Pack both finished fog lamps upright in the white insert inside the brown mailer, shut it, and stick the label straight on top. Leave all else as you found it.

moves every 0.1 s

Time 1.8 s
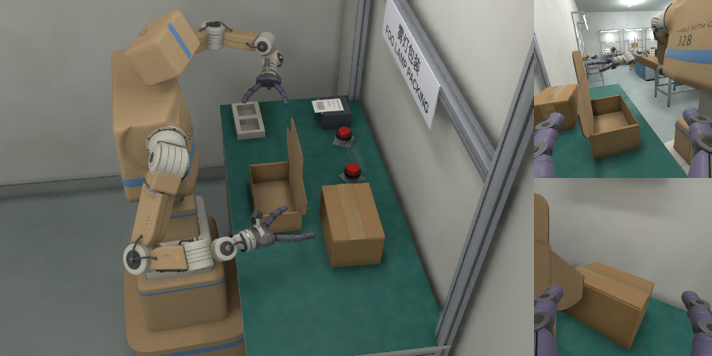C544 R515833550587507548548484414126t500426646i500574647e405847530 L493828691489507401401504511126t500575646i500426647e443803760

R499499500 L499499500
L499496499499499500500
L500492497498498501500
L501484494496497502500
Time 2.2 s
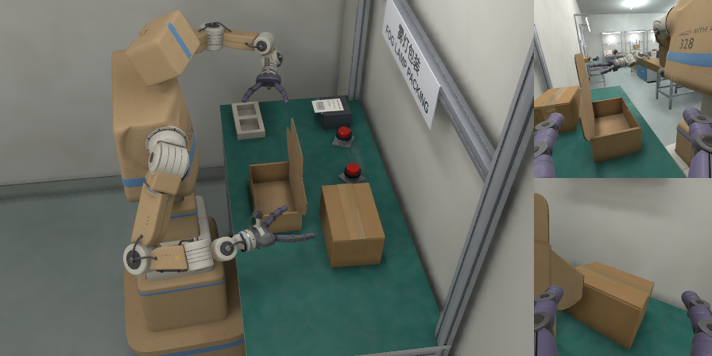C544 R515833550587507548548485414126t500426646i500574647e405847530 L494826690491505401400503509126t500575646i500426647e442804761

L502476490494495502500
L501467488494494502500
L500461489495494502500
L499458494498498501500
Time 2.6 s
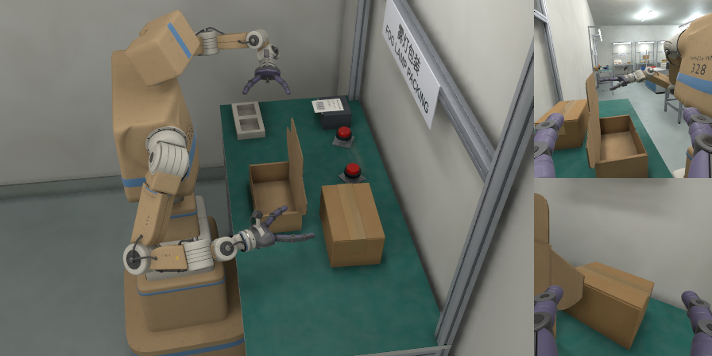C544 R515833550587507548549484414126t500426646i500574647e405847530 L495812686498498400400500502126t500575646i500426647e437812761

L498458502501502499500
L496462510504505498500
L493468516506506497500
L492477517505505497500
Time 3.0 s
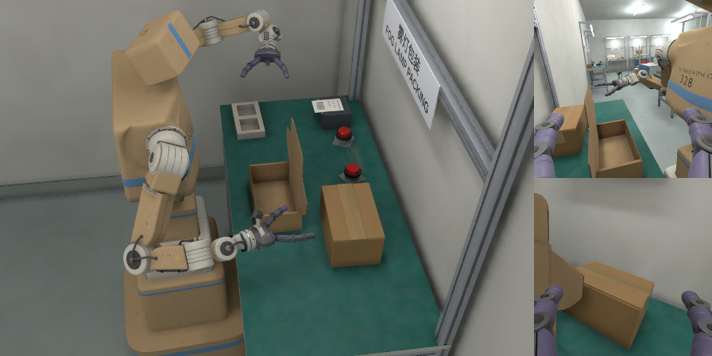C544 R516833550587507548548485414126t500426646i500574647e405847530 L493798691492504400400503509126t500575646i500426647e440802763

L494485513504504498500
L496492507
L497496502
hold
hold
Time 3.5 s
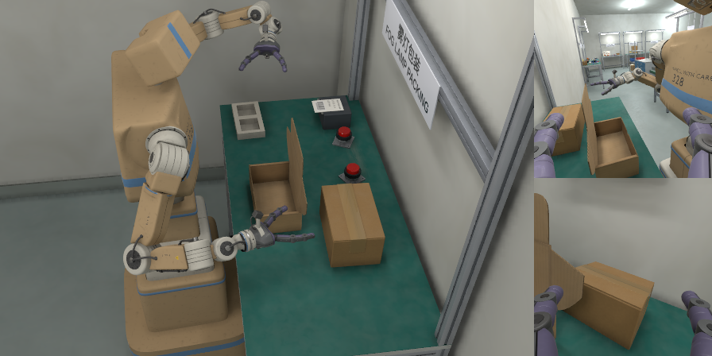C544 R515833550587507548549485414126t500426646i500574647e405847530 L492796693489507401401504511126t500575646i500426647e441794764

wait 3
L498498499
L497498499
hold
hold
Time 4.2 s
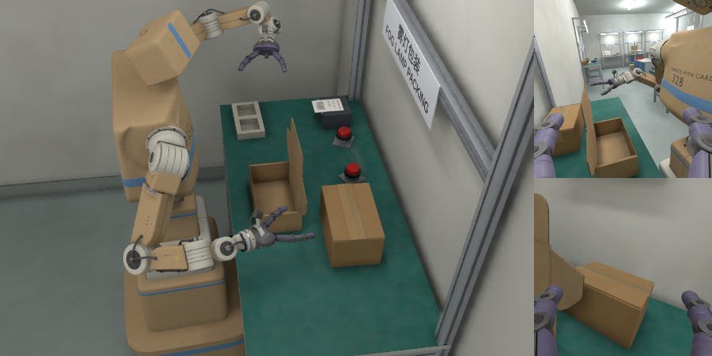C544 R515833550587507548549484414126t500426646i500574647e405847530 L491795693489507401401504511126t500575646i500426647e441795764

hold
B500499497
B499496487
B497491474
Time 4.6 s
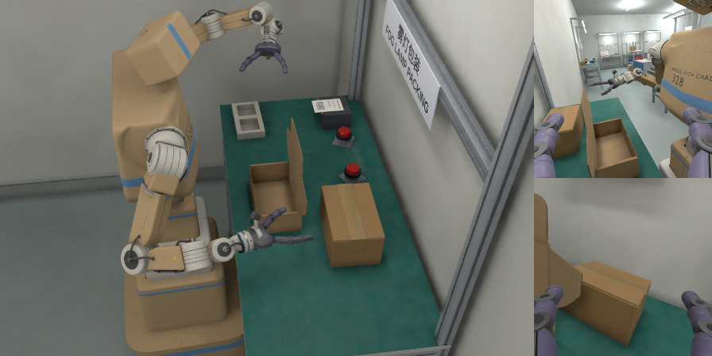C544 R513833546589507546546484413126t500426646i500574647e403847529 L493795691486507401401504514126t500575646i500426647e443795763

B495486462
B494483451
B493480440
B492477432
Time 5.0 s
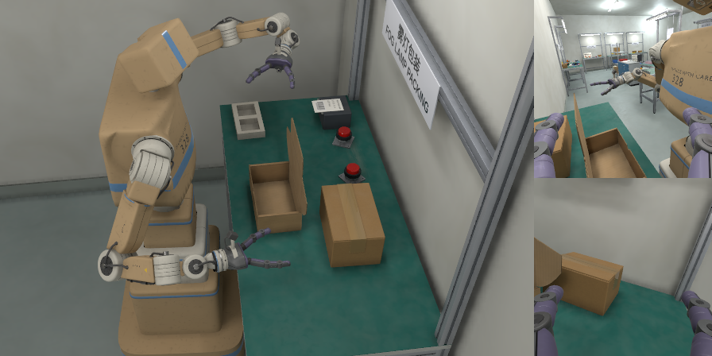C544 R497833523595507532533484407126t500426646i500574647e388847524 L499795669471507404404504529126t500575646i500426647e459795749

B491474426
B491473422
B490473420
B491474423
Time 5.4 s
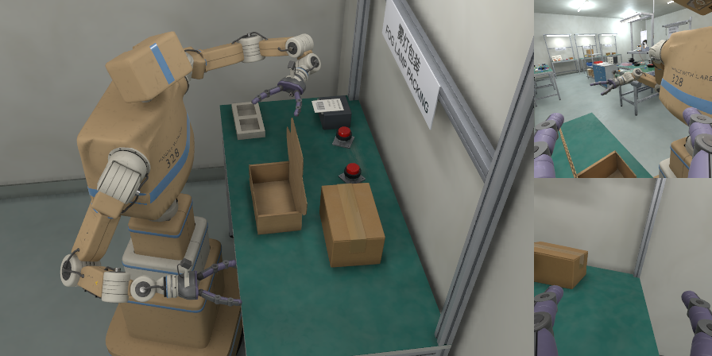C544 R468833494599507510511485402126t500426646i500574647e362847519 L502795635451507413413504550126t500575646i500426647e481794724

B491474424
B491476429
B492479438
B494482447
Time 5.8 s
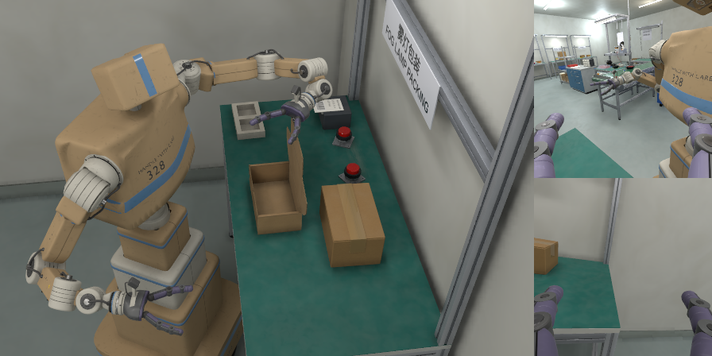C544 R437833474599507490491485402126t500426646i500574647e337847520 L498795606435507425425504566126t500575646i500426647e495794696

B496486459
B497490471
B498494484
hold
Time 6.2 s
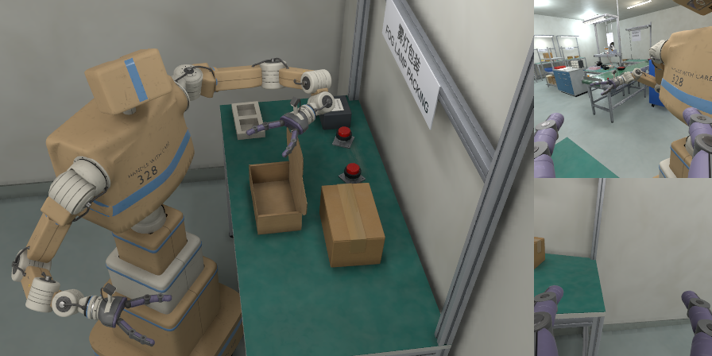C544 R425833469598507483484485402126t500426646i500574647e326847522 L496795596429507430430504571126t500575646i500426647e500794683

hold
hold
hold
hold
hold
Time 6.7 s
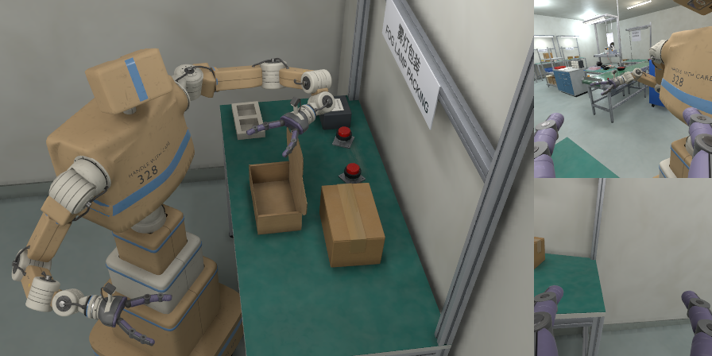C544 R425833469598507483484484402126t500426646i500574647e326847522 L496795596429507430430504571126t500575646i500426647e500795683

L499494497499498497500t500488500i500512500
L500488494498496494500
L501480489496493488500t500489500i500511500
L502475487495489481500t500493499i500510499
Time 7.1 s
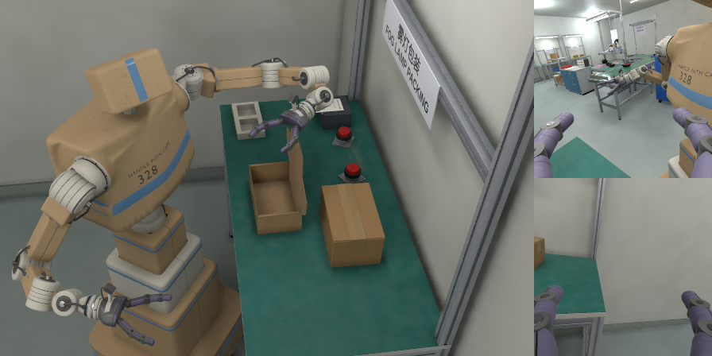C544 R425833469598507483484484402126t500426646i500574647e326847522 L496793594433510427427509568110t500563646i500437647e500795683

L501477491495487475500t500494500i500511500
L500485500497488471500t500495500i500511500
L499501515501490469500t500494500i500512500
L498516528504493469500t500493500i500512500
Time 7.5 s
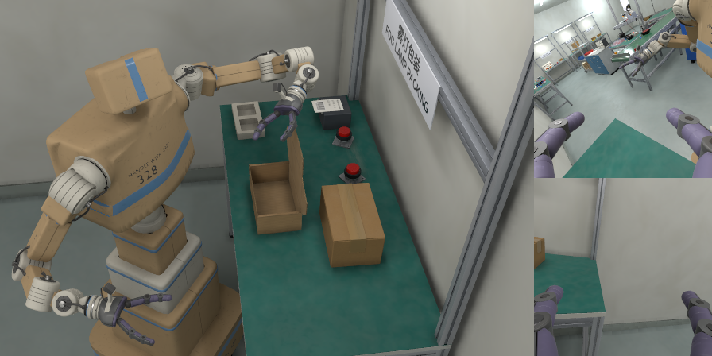C544 R425833469598507483484485402126t500426646i500574647e326847522 L498787592456530415428545553088t500555646i500451647e497791691

L498528536507496471500t500492500i500512500
L498535539509499473500t500492500i500512500
L499539540512501474500t500492500i500512500
L500539540513503476500t500492500i500505500
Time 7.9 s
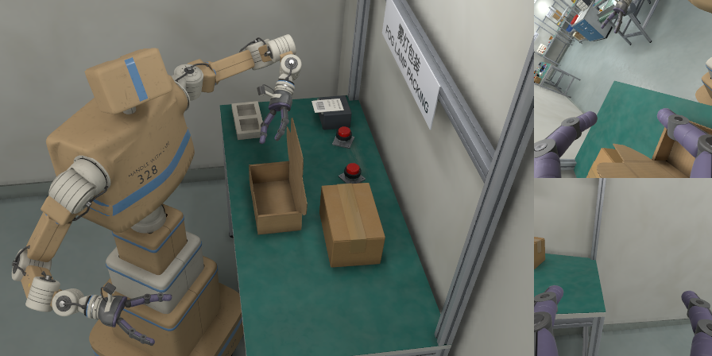C544 R425833469598507483484484402126t500426646i500574647e326847522 L498801608476554419449564558063t500545646i500465647e488789706

L502540539515505478500t500492500i500505500
L502541538516506480500t500489500i500503500
L504539537516506482500t500498499i500504499
L504540538516506484500t500490498i500518496
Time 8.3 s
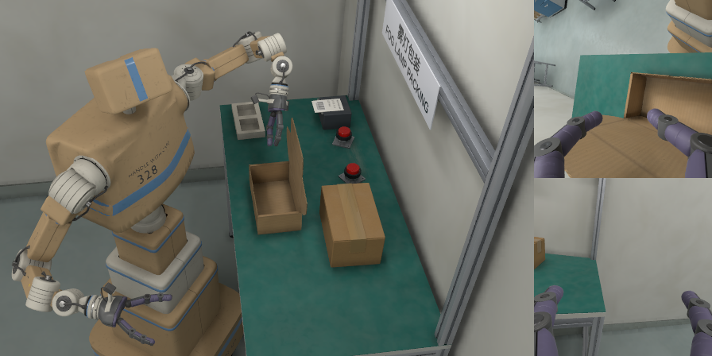C544 R425833469598507483484485402126t500426646i500574647e326847522 L500819625490575434474562574048t500535646i500470647e482787714

L504539538516506486500t500497499i500504499
L505539539516506488500t500486498i500515496
L505537540516506490500t500499501i500492502
L503536541516505491500
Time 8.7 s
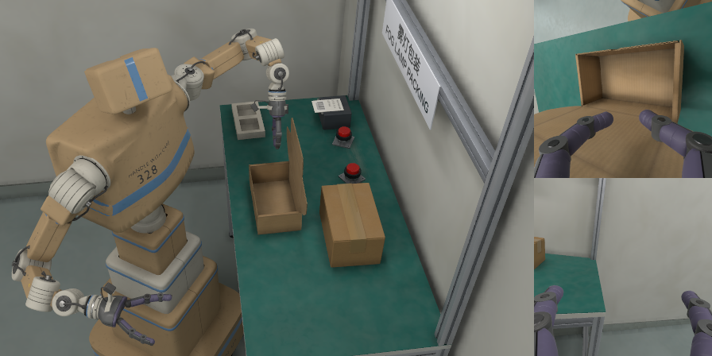C544 R425833469598507483484484402126t500426646i500574647e326847522 L503837641500588452491547588027t500525645i500482644e477787718

L502534543515504492500
L501532546514503494500
L498530548513503495500
L496528548513502496500
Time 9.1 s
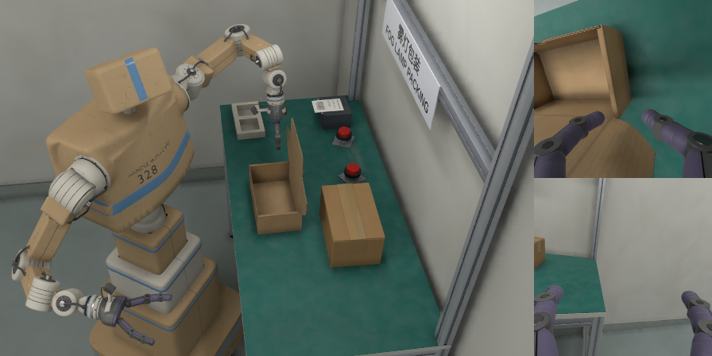C544 R425833469598507483484484402126t500426646i500574647e326847522 L504851661506595471500529596041t500529646i500472647e469785724

L493525548511500497500
L490524549510499498500
L485521551509498498500e469488513
L482518551509497498500
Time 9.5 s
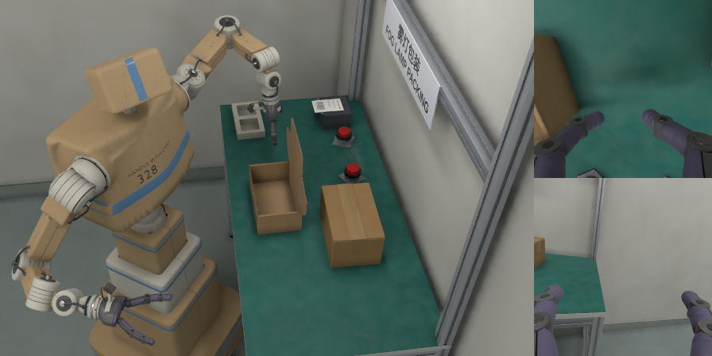C544 R425833469598507483484484402126t500426646i500574647e326847522 L501862682510598485500515599041t500529646i500472647e458780729

L479513551507497498500
L476509551506496499500
L474505550505496499500
L472502549505496499500
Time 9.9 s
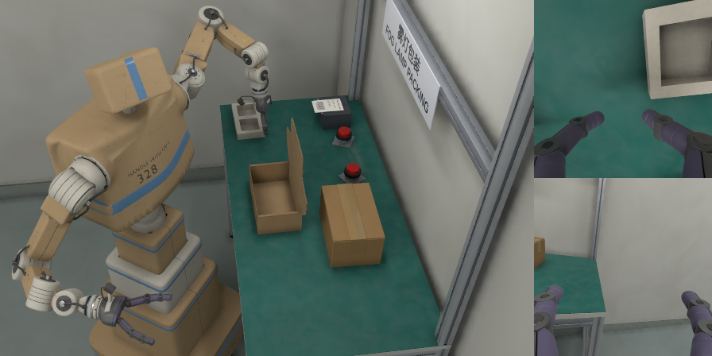C544 R425833469598507483484484402126t500426646i500574647e327847522 L493866701512599493496507600041t500529646i500472647e443773732

L470498548504495499500
L468496547503495499500e459488497
L470495542503495499500e462492496
L475494534502496500500e471492495
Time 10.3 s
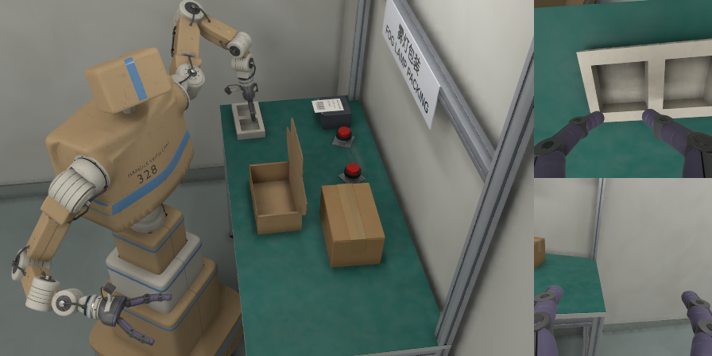C544 R425833469598507483484484402126t500426646i500574647e326847522 L480866724514599500489502599041t500529646i500472647e425767732

L481495525502497500500e480494496
L488496515
L495498507
hold
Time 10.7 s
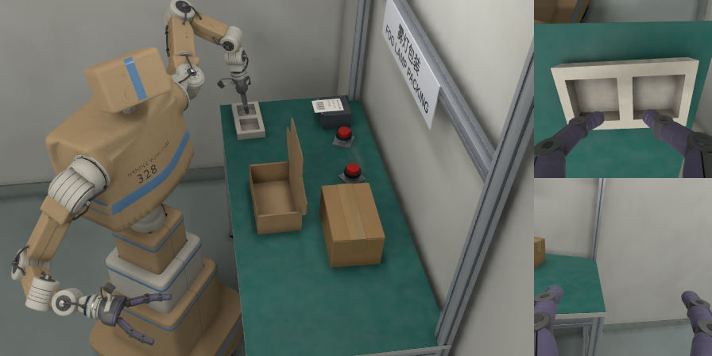C544 R425833469598507483484484402126t500426646i500574647e327847522 L474865732514599502486500599041t500529646i500472647e419766731

hold
hold
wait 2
L501498498
L502498498
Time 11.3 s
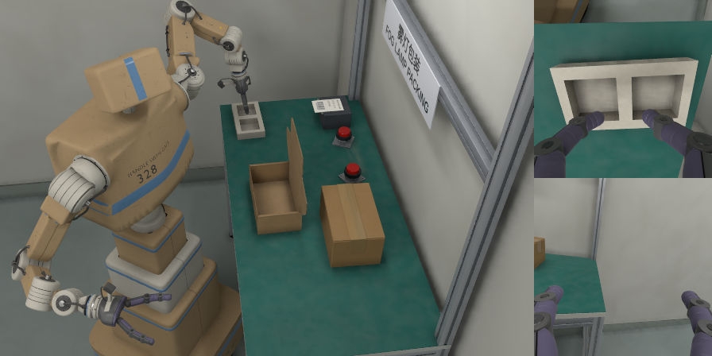C544 R425833469598507483484484402126t500426646i500574647e327847522 L474865732514599502486500599041t500529646i500472647e420766731

L501499499
hold
hold
L500502500
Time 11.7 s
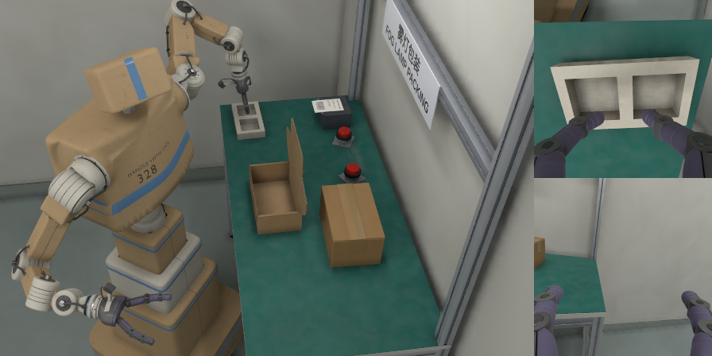C544 R425833469598507483484484402126t500426646i500574647e327847522 L475865731514599502486500599041t500529646i500472647e420766731

L500507500
L499513501500499500500
L499518501
L499519501
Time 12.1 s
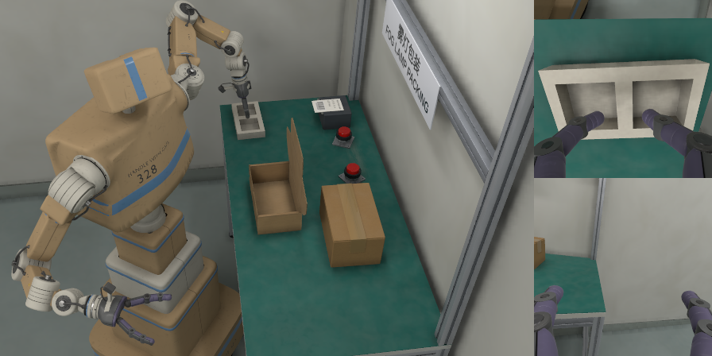C544 R425833469598507483484484402126t500426646i500574647e327847522 L475871732514599502485500599041t500529646i500472647e421768732

L500518501
L501516501
L502514500t500495500i500505500
L501509500
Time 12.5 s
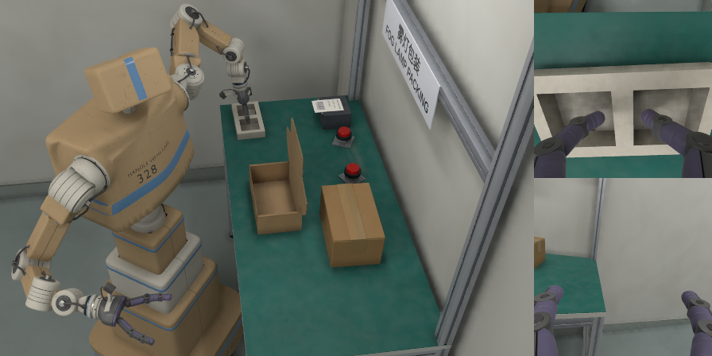C544 R425833469598507483484484402126t500426646i500574647e327847522 L475878732514599502485500599040t500528646i500472647e424772733

L501505499i500505500
Lt500499500i500501500
Lt500496499i500506498
Lt500496500i500505500
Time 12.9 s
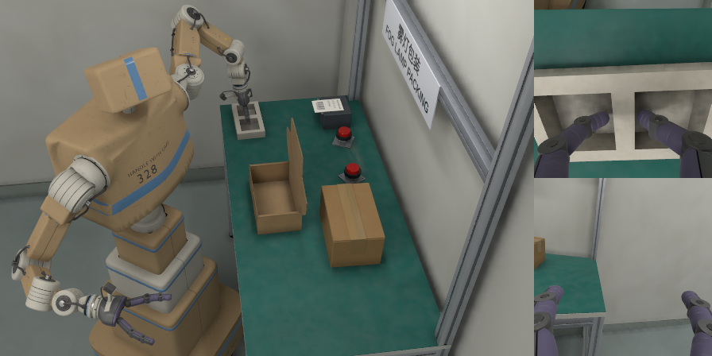C544 R425833469598507483484484402126t500426646i500574647e327847522 L475879732514599502485500599028t500523645i500479646e425773733

Lt500496500
Lt500497501i500503501
Lt500496500i500504500
Lt500496500i500505500
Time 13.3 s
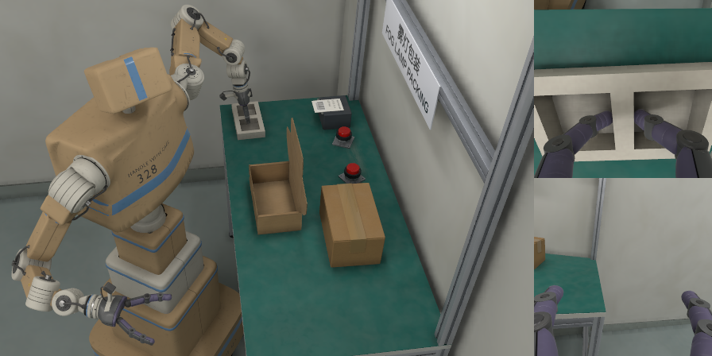C544 R425833469598507483484484402126t500426646i500574647e327847522 L475879732514599502485500599020t500518646i500483647e425773733

Lt500501500i500505500
Lt500498499i500504498
Lt500494498i500508497
Lt500489496i500511495
hold
Lt500491497i500512495
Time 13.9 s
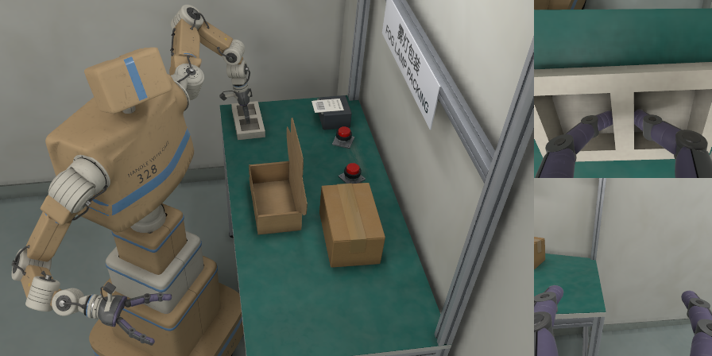C544 R425833469598507483484484402126t500426646i500574647e327847522 L475879732514599502485500599017t500517646i500484646e425773733

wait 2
R500497499 L500497500e501497500
R500491499e496489498 L500490500e509481498
R499482500e493479498 L500482500e515465497
R499475500e493474497 L499475499e517457496
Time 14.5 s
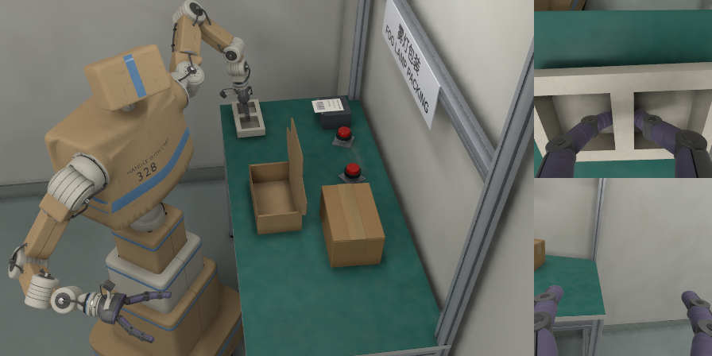C544 R425829469598507483484484402126t500426646i500574647e325843521 L475876732514599502485500599016t500517646i500484646e428766733

R500472499e494473496 L499471499e514457495
R500476499e496475497 L499473499e512464496
R499478499e496476499 L500476500e511467497
R499480500e497477500 L500479500e512470497
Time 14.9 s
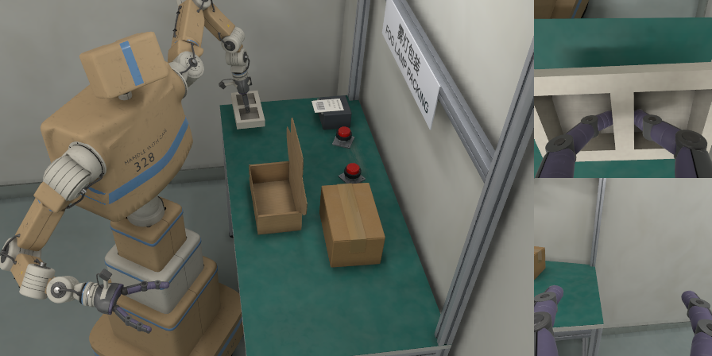C544 R425818469598507483484484402126t500426646i500574647e323832520 L475865732514599502485500599016t500517646i500484646e434750731

R500483500e497478501 L499483500e515473497
R500490499e498483502 L499489499e515480497
Le510491498
hold
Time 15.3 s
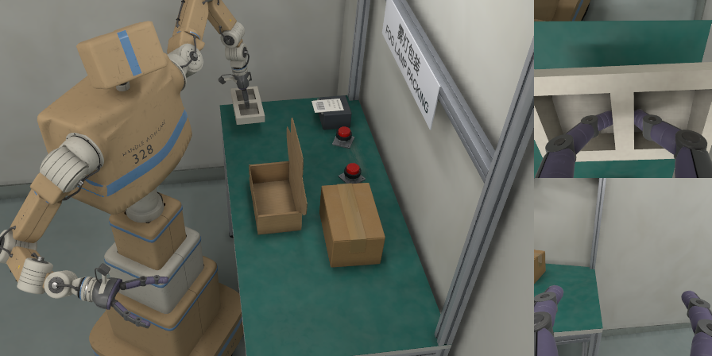C544 R425814469598507483484484402126t500426646i500574647e322825521 L475861732514599502485500599016t500517646i500484646e440742729

hold
hold
hold
L500499500e494503502
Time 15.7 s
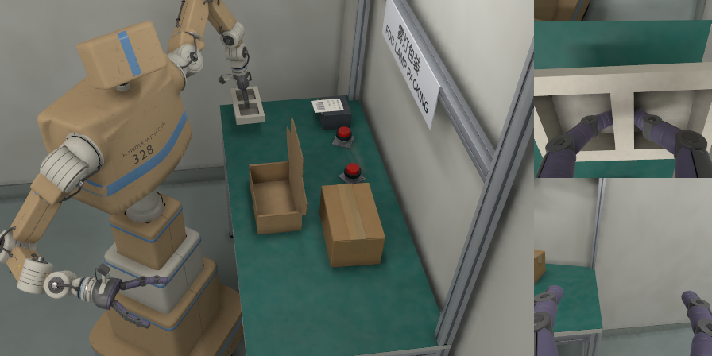C544 R425814469598507483484484402126t500426646i500574647e322825521 L475861732514599502485500599016t500517646i500484646e440742729

Le486510505
Le481513506
Le481515506
Le483515505
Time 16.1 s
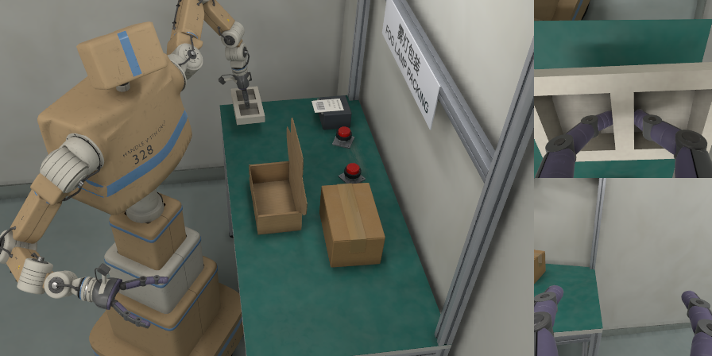C544 R425814469598507483484484402126t500426646i500574647e322825520 L475861732514599502485500599016t500517646i500484646e433747732

L500498499e482518505
L502498495
L504498490
L509499479
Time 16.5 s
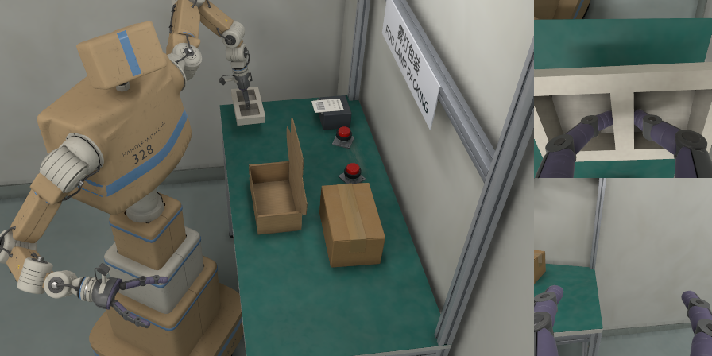C544 R425814469598507483484484402126t500426646i500574647e322825521 L476861731514599502485500599016t500517646i500484646e429751733

L515498468
L520498457
L522497451
L520495448
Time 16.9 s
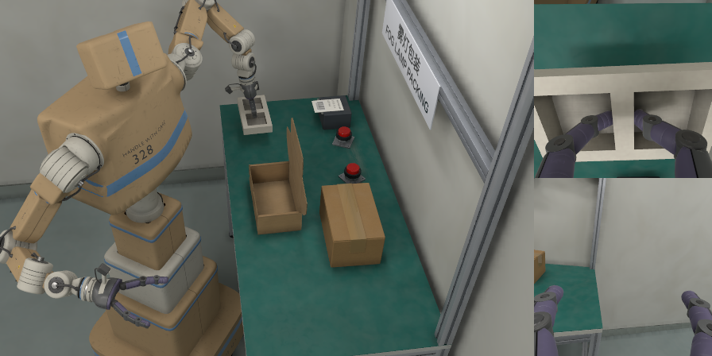C544 R425814469598507483484484402126t500426646i500574647e322825521 L482860717514599502485500599016t500517646i500484646e439754733

L518492446
L515489445
L511487445
L507487452
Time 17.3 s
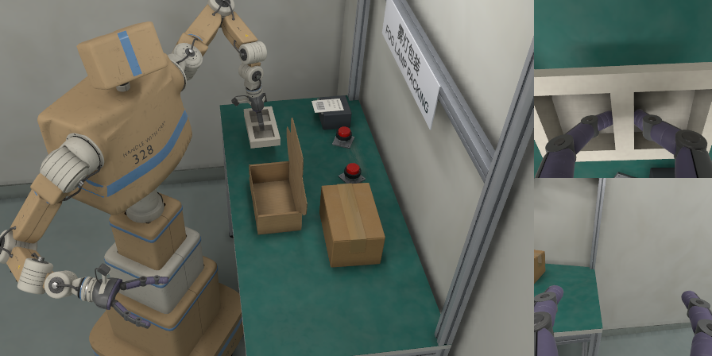C544 R425814469598507483484484402126t500426646i500574647e322825521 L490857691514599502485500599016t500517646i500484646e456762730

L504488462500500500500
L501490468500501501500
L500492471
L500494477e525512485
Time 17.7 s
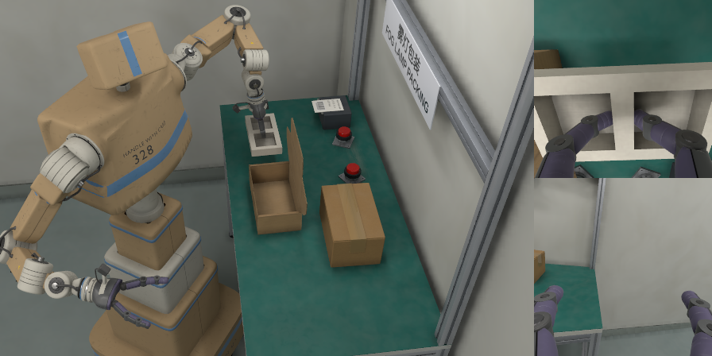C544 R425814469598507483484484402126t500426646i500574647e322825521 L491853676513599502486500599016t500517646i500484646e470770723

Re500500501 L500495485e519497487
L501496490501500500500e516491489
Re500501500 L502495490e515488488
L502495490
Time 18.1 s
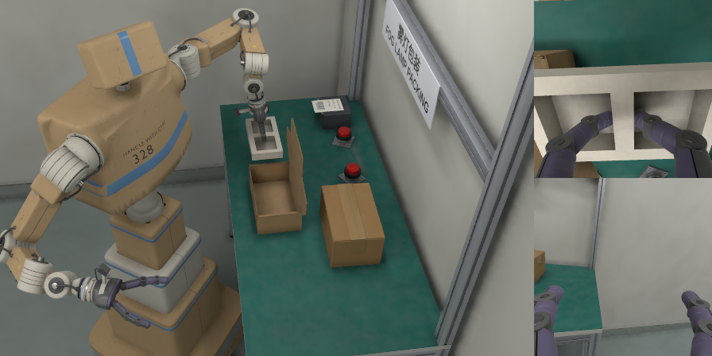C544 R425814469598507483484484402126t500426646i500574647e322825521 L491852671513599502486500599016t500517646i500484646e477768718

L501497489
L500497489500501500500
L500497489
L500497489e511493487
